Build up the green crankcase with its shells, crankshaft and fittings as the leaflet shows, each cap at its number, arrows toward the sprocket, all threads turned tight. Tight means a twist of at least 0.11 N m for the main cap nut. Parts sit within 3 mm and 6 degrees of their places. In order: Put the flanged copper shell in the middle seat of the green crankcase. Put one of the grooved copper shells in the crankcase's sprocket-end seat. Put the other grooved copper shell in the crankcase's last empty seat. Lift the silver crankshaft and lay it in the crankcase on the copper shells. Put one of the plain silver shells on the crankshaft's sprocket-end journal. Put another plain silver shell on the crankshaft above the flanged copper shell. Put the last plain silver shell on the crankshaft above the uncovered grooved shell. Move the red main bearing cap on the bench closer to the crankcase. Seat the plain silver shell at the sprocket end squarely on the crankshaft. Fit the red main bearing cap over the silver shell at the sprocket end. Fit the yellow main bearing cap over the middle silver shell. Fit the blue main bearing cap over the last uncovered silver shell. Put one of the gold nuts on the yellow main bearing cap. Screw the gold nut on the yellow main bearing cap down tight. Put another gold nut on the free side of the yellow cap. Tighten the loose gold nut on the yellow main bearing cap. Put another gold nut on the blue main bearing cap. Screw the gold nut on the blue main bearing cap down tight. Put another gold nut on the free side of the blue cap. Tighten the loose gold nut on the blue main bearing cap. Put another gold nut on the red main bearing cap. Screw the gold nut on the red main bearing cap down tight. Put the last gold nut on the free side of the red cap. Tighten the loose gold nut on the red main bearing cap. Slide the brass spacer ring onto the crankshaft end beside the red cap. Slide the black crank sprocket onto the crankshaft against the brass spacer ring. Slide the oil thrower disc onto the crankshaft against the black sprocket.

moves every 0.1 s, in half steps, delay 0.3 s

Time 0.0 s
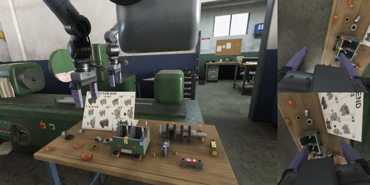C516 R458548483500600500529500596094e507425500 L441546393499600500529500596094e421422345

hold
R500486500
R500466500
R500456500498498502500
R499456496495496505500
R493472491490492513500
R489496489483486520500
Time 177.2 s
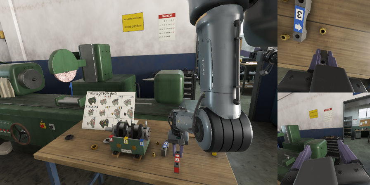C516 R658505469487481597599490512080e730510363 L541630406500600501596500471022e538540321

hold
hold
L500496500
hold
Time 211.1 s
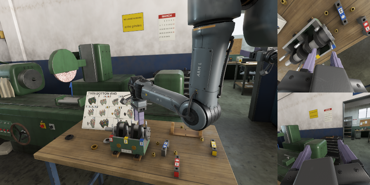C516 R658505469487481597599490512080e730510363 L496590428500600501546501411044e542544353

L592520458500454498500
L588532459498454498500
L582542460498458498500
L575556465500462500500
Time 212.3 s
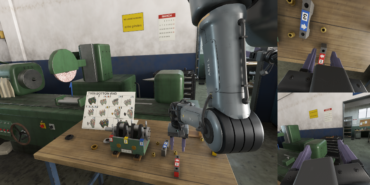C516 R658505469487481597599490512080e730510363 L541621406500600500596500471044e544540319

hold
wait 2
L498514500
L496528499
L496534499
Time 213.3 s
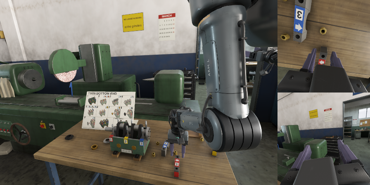C516 R658505469487481597599490512080e730510363 L541629406500600500596500470044e545541322

hold
hold
L500500500500500500460
L500500500500500500460
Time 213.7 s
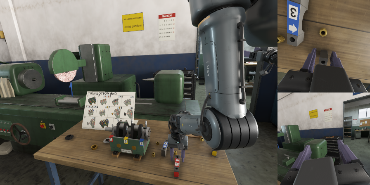C516 R658505469487481597599490512080e730510363 L541634406500600500596500471044e545541324

L500500500500500500460
hold
hold
L500500500500500500469
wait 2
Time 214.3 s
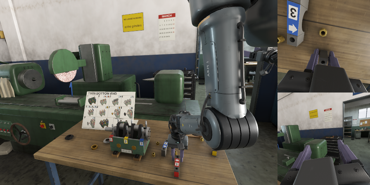C516 R658505469487481597599490512080e730510363 L541634406500600500596500471024e545541324

L500496500
L500478500
L498454502
L493426505
L489402509
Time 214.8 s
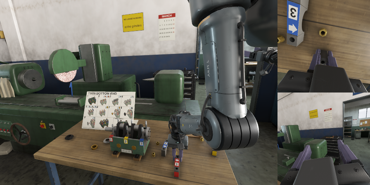C516 R658505469487481597599490512080e730510363 L541634406500600500596500471022e545541324

L478396515
L465402524
L451410532
L440420541
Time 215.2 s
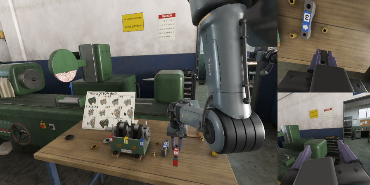C516 R658505469486481597599490512080e730510363 L539616407500600501596500471022e544540319

L432434546
L423444550
L416456556
L414466557500498502500
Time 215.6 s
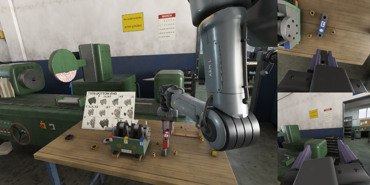C516 R658505469486481597599490512080e730510363 L526596416501600500596500470022e546542327

L412474557
L410480557
L410484559
L410486559
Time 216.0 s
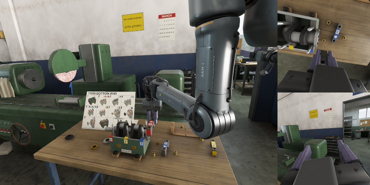C516 R658505469487481597599490512080e730510363 L510589427500600501596500471022e544544340

L410488557
L408488557
L408490559
L410492559
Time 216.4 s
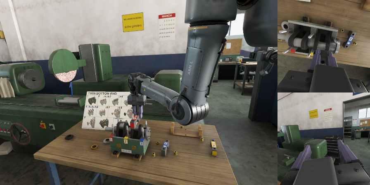C516 R658505469487481597599490512080e730510363 L490587440501600501596500471022e535543358

L416496554
L426500545
L452508528
L478514513
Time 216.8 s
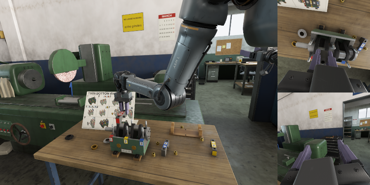C516 R658505469487481597599490512080e730510363 L470586453501600501596500471022e522536375

L494512503
hold
hold
L500496500498498500500
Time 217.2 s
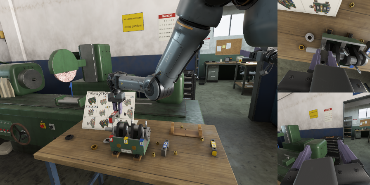C516 R658505469487481597599490512080e730510363 L462589458500600501596500471022e514530384

hold
hold
L500500502498500502500
L499504504
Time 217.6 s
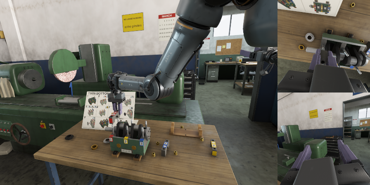C516 R658505469487481597599490512080e730510363 L462589458500600501596500472022e514530384

L499506504
L500506502
L500508500
L500508500
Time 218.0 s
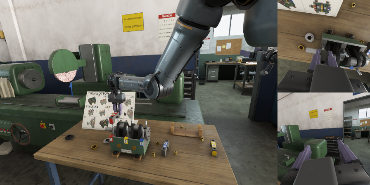C516 R658505469487481597599490512080e730510363 L462590458500600500596500472022e514529384

L498506500
L498508500
L500510498498500500500
L500508500
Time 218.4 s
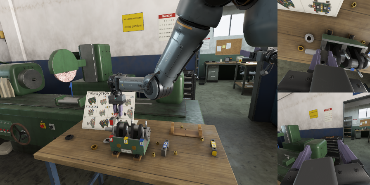C516 R658505469487481597599490512080e730510363 L462592459500600500596500471022e513529384

L500506500
L500506500
L500508500
L500508500
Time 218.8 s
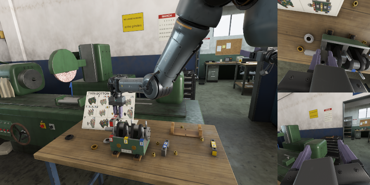C516 R658505469487481597599490512080e730510363 L462594459500600500596500471022e513529385

L500506500
L500508500
L500508500
L500506500
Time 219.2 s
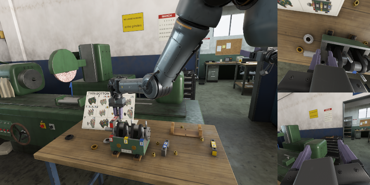C516 R658505469487481597599490512080e730510363 L462597459500600500596500471022e513529385

L500506500
L500508500
L500508500
L500508500
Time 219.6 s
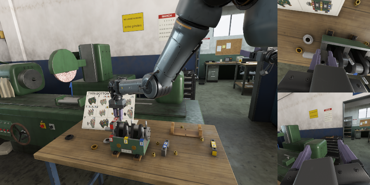C516 R658505469487481597599490512080e730510363 L462599459500600500596500471022e513528385

L500508500
L500506500
L500506500
L500508500
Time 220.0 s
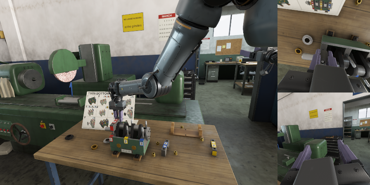C516 R658505469487481597599490512080e730510363 L462601458500600500596500471022e512528385

L500508500
L500506500
L500508500
L500508500
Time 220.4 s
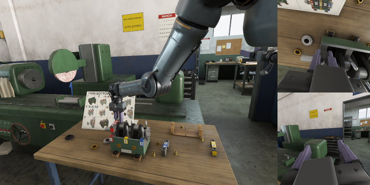C516 R658505469487481597599490512080e730510363 L462604459500600500596500471022e512527386

L498508500
L498506498
L500502500
hold
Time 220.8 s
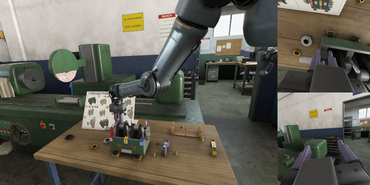C516 R658505469487481597599490512080e730510363 L462606459500600500596500471022e511527387

hold
L500498500
hold
hold
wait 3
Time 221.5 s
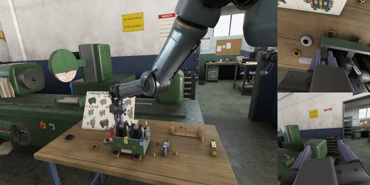C516 R658505469487481597599490512080e730510363 L462607459500600500596500471022e511527387

hold
hold
L500500500500500500512
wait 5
L500496500
L500480500
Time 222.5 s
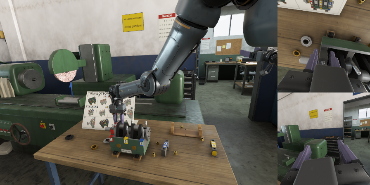C516 R658505469487481597599490512080e730510363 L462607459500600500596500471034e511527387

L500462498
L500448498
L502442500
L512448500
L529464496
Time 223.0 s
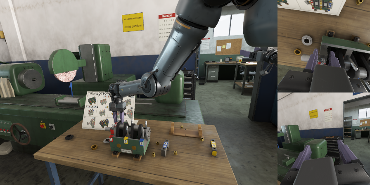C516 R658505469487481597599490512080e730510363 L462601458500600500596500471034e513528385

L560482490
L586494487500502500500
L599506485
L603514485
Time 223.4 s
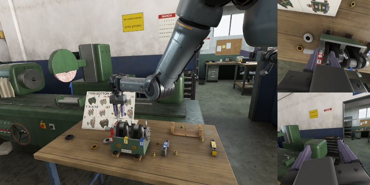C516 R658505469487481597599490512080e730510363 L465591458500600500596500471034e515531383

L603518485498502500500
L601520485
L601522485500502498500
L601524485
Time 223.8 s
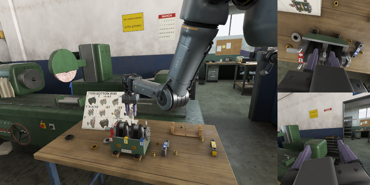C516 R658505469487481597599490512080e730510363 L488592454499600500596501470034e529539371

L601526485500502500500
L601526485
L599526485
L599526485500502498500
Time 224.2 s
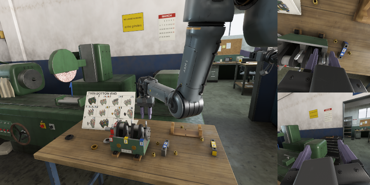C516 R658505469487481597599490512080e730510363 L508596451500600500595500469034e535542365

L599528485
L599528485
L599528485500502500500
L599528485
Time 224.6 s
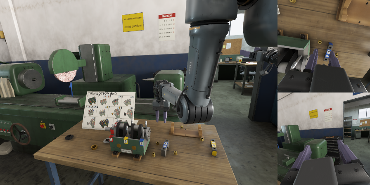C516 R658505469487481597599490512080e730510363 L533602447500600500595500468034e541543356

L599528485
L599528483
L599530485500502498500
L599530485
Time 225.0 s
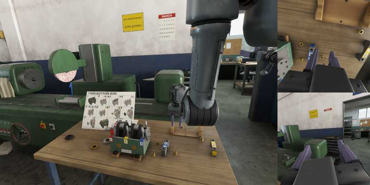C516 R658505469487481597599490512080e730510363 L552608444499600500594501467034e542544354

L599530487500502500500
L597530486500502500500
L597532484
L589532485
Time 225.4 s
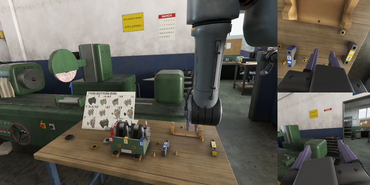C516 R658505469487481597599490512080e730510363 L577615440500600500594500466034e548543357

L566530488
L543522494500502500500
L519512496
hold
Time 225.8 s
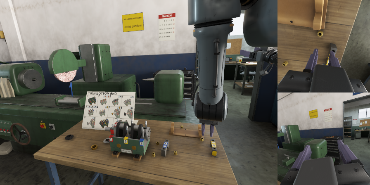C516 R658505469487481597599490512080e730510363 L597622437500600500594500465034e556541361

L498500500
hold
L500504500500500498510
L502514502
